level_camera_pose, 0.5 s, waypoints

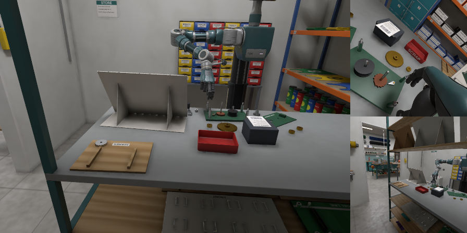R 197 339 1115, 0 100 0, 2 0 -100, 62, tips 15 9 124, 23 85 126, 6 85 125, -10 40 66, -22 39 59. Base. Camera 455, 1 39 92, 100 -2 0
R549585529500600500502500400062t500500500i500500500m500500500r500500500l500500500 B500500500

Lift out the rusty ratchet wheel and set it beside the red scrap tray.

R566585519500600500500500400063t500499500m500501500
